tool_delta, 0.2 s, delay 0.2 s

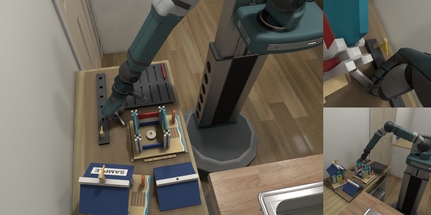R -169 835 517, 6 98 20, -82 17 -55, 4, tips 15 35 125, 22 53 126, 5 54 125. Base. Camera 1741, 0 83 56, 100 -1 0

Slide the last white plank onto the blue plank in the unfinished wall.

R497501505500500500496t501503499i500497499m500499499 B500500500
